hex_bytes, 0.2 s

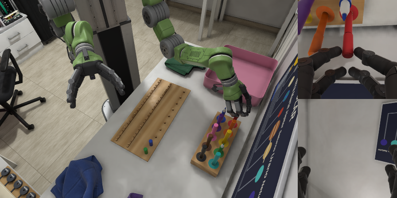R -186 449 363, 33 21 -92, 93 10 35, 126, tips 18 -74 147, 18 74 147, -18 74 147, -18 -74 147. L 332 714 451, 44 81 -39, 64 2 77, 18, tips 18 17 146, 18 -17 147, -18 -9 144, -18 10 145. Base. Camera 1634, -6 80 60, 100 7 0

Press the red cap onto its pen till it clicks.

8008008008008008000008008008008008008008008008008008008007C47FC7AC800800800D1480080F7FF8007F37FF8007A280C80084880C800800800
